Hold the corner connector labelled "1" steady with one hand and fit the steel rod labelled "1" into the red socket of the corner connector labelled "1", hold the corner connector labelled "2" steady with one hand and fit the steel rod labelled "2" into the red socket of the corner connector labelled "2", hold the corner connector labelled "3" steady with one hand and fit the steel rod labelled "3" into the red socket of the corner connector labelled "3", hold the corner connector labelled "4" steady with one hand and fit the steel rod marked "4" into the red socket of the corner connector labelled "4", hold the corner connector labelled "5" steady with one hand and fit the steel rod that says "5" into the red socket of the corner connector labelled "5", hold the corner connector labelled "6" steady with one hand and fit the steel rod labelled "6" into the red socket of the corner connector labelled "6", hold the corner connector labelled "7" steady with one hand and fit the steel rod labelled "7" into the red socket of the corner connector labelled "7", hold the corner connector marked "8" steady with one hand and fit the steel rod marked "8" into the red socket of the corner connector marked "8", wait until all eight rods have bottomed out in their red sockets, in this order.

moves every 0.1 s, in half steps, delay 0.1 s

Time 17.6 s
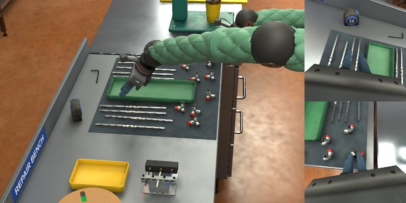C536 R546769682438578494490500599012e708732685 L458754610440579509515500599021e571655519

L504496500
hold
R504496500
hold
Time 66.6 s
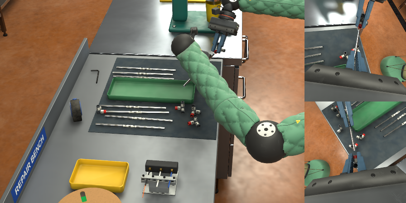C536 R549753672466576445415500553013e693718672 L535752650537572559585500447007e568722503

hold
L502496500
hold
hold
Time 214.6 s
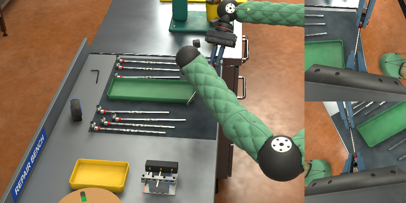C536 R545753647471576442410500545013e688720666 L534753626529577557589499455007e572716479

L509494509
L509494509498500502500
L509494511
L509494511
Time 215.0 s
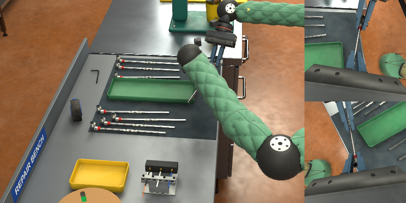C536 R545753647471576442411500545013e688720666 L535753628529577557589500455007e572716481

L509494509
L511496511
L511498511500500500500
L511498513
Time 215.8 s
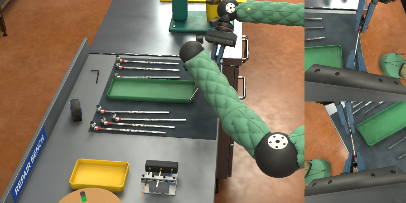C536 R546753649471577443411500545013e689719667 L537753631528578556589500455007e571717484

R506496498500500500500 L504496498
hold
hold
hold
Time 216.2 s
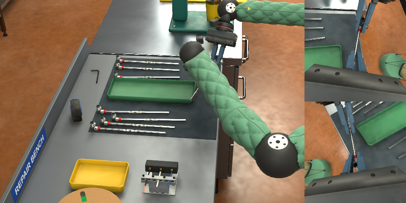C536 R546753648471577443411500545013e689720667 L537753631529578556589499455007e571717483

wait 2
L504496498500500500514
L504496498500500500513
hold
L502496500
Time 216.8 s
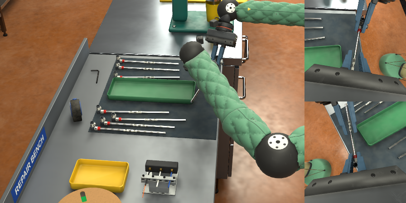C536 R546754648472577443411500545013e689719667 L537753631529578556589499455021e571717483

L502500500
L502506496
L502510494
L502506496
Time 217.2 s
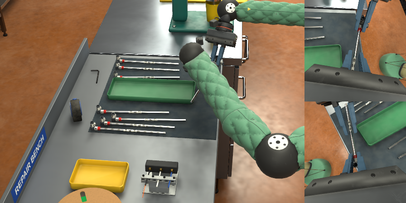C536 R546753648472577443411500545013e689719667 L537755630529578556589499455020e571717483

R504494498498500502500 L502500500
hold
L502496500500500500480
hold
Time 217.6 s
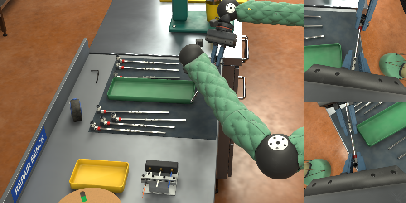C536 R546753648471577443411500545013e689720667 L536756630529578556589499455020e572717483

hold
hold
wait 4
L506496506
L511494515
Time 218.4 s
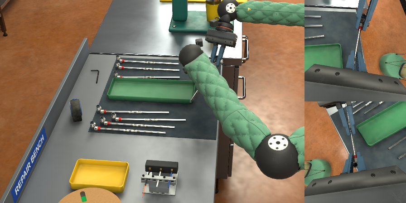C536 R546753648471577443411500545013e689720667 L536756630529578556589499455007e572718483

L516494525
R504494494 L520494529
L520494529
L520494527
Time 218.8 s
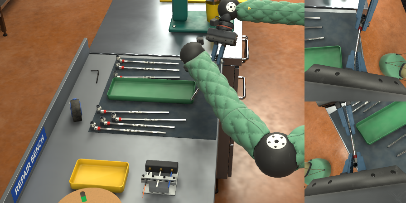C536 R546753651471577444411500545013e689719668 L537755633528578555590499455007e571718485

L518496525
hold
hold
R496496474 L515496515
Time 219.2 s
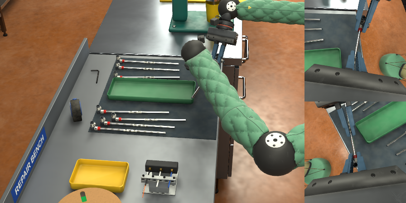C536 R547753651471578444411500545013e690719668 L538755635528579555590499456007e571718487

hold
L513496509
L506496498
L501496488
L497496480
L497496482
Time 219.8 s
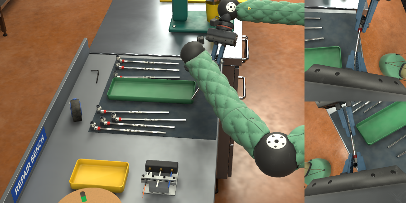C536 R546753649471577443411500545013e689719667 L537755632528578556589499455007e571718484

L497494490502500500500
L500494496
hold
L502494498
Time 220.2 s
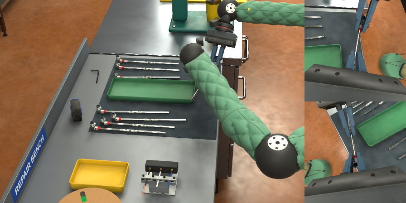C536 R545753648471577443411500545013e689720667 L537755631528578556589499455007e571718483

L502494498
L504494502
R506496504500500500518 L504494504
hold
hold
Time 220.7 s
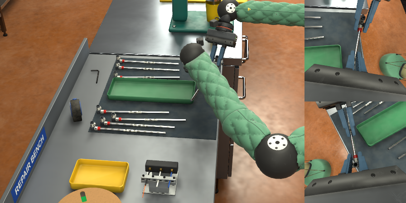C536 R546753648471577443411500545031e689720667 L537755632528578556589500455007e571718484

hold
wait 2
R506486502
R511468507
R523448515500504500529 L500494494500498500500
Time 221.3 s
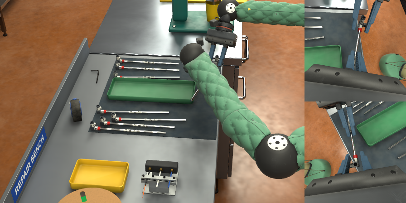C536 R546752649471577443411500545031e689719668 L537755632529578556589499455007e571718484

R543434519502512500500 L489494485500494500500
R568434526502522498500 L477492483500486500500
R588444526502530498500 L465490490500476500500
R602460523502536496500 L458488505500468502500
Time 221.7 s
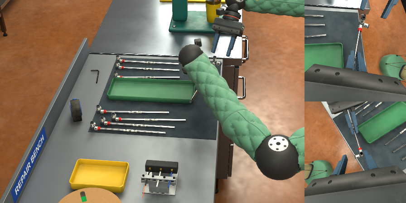C536 R553742652467578446415500552059e698718679 L534755630526577558591499459007e572717482

R606472521502538496500 L459490519500464502500
R605478519502538496500 L462490529500462500500
R610482521502538496500e594514564 L462490533500460500500
R608484521502538496500 L464488532498460500500
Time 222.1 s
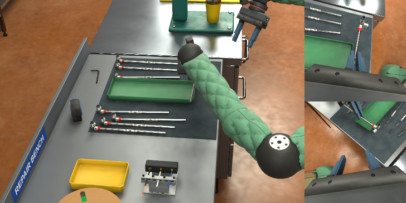C536 R577735657455580460434500575060e726721703 L525753634509578562599499486007e571717484

R610488523502540496500 L466488532498460500500
R608490521502538496500 L464488534500460502500
R601494519502534496500 L466492530500460502500
R581496515502528498500 L466494530500460502500
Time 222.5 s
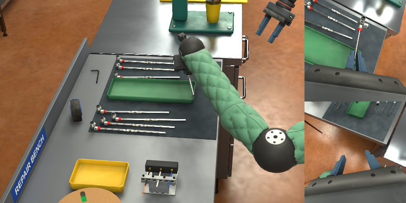C536 R598733662447581475457500590060e747720713 L517752640491578562599499515007e570717490

R555496510500520498500 L464494532500460502500
R530496504500510498500 L464496532500460500500e490508561
L464500532498460500500
L464498530498460500500
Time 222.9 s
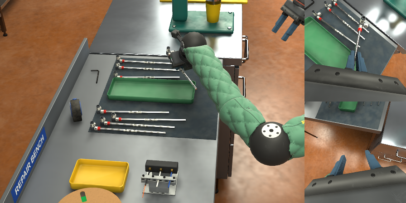C536 R608733664445582482469500595060e753720716 L509752647474578557591499542007e568718499

R502498500500500500500 L468500530498460502500
R504496500 L466500530500460502500
L468502528500460502500
L468504528500460500500
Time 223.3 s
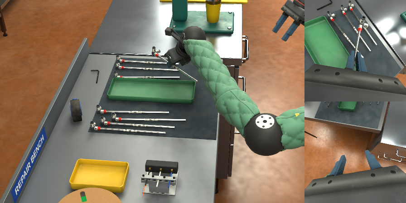C536 R608733664446582482469500595060e753720716 L501753654460578547575499566007e567720510

L470506528498462500500
L468508528498460500500
L470510526498460502500
L470510528498460502500
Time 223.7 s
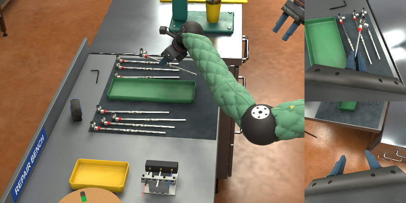C536 R608733664446582482469500595060e753720716 L493755659448579534554499584007e567722524

L472508526500462500500
L472510526500460500500
L472512526498460500500
L474520528498462500500
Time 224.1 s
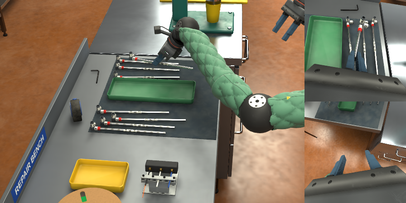C536 R608733664446582482469500595060e753720716 L486759665441579518528499596007e569723541

L477532524498468502500
L483546515498476502500
L492552507500486500500
L498546500500494500500
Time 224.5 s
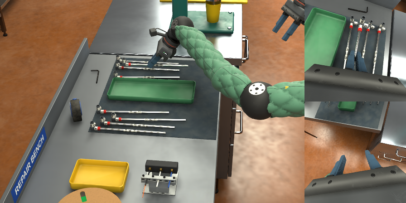C536 R608733664446582482469500595060e753720716 L481767670438579504508501600007e573725553

L502530500500498500500
R504496498 L504510500
L504500500
L504498500500500500514
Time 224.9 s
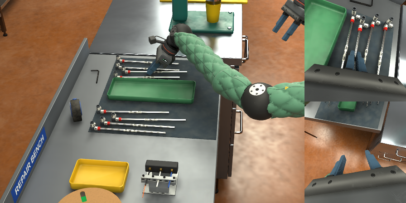C536 R608733664446582482469500595060e753720716 L481773670439579503506500600007e573727554

L504496500500500500510
R502498500
hold
hold
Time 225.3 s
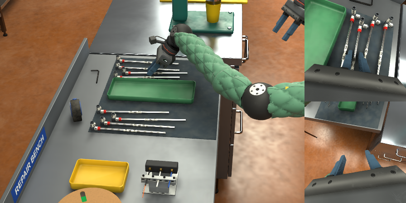C536 R608733664446582482469500595060e753720716 L481773670439579503506500600017e573727554

hold
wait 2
L504476498
L508454495500502500540
L519428487500504500540
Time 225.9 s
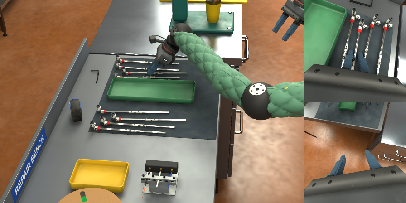C536 R608733664446582482469500595060e753720716 L481769670439579504507501600017e573725553

L535418478500508500540
L558420464500512500524
L575434451500516498500e483486429
L586444442500520498500e484488415
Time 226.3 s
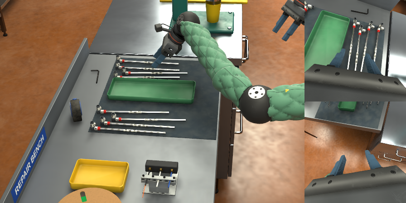C536 R608733664446582482469500595060e753720716 L490756664439579508513500599060e570722544

R502496498 L590452442500522496500
L594458442500522496500
L594460442498522496500
R504498502 L594464442498522496500
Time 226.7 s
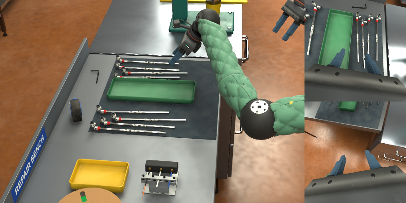C536 R608733664446582482469500595060e753720716 L510746651442580517529500596060e567718518

L596464440500522496500
L598466437500522496500
L596468438500520496500e505480429
R502496500 L598468437498522496500
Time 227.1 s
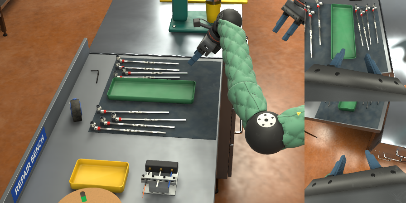C536 R608733664446582482469500595060e753720716 L529739638447581526543500590060e568714499

L596470438498522498500
L589474444500520498500
L577476451500518496500
L552484469
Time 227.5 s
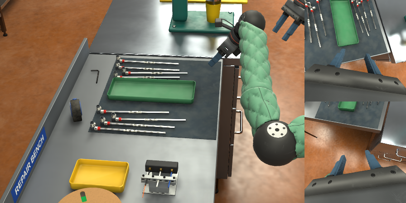C536 R608733664446582482469500595060e753720716 L546734627452581532555500583060e570710484

L529490484500506498500
hold
hold
hold
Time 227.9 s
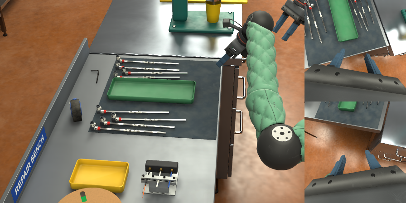C536 R608733664446582482469500595060e753720716 L550733625453582534558499582060e571709482

R504496498
hold
hold
hold
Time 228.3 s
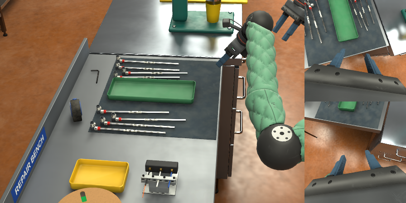C536 R608733664446582482469500595060e753720716 L550733625453582534558499582060e571709482

hold
hold
hold
hold
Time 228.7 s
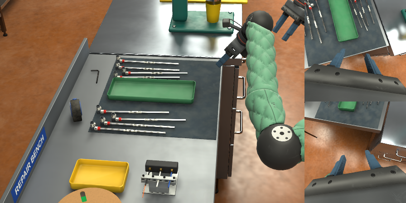C536 R608733664446582482469500595060e753720716 L550733625453582534558499582060e571709482

hold
hold
hold
hold
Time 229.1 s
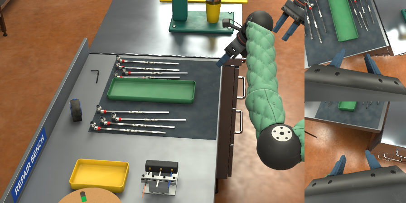C536 R608733664446582482469500595060e753720716 L550733625453582534558499582060e571709482

done
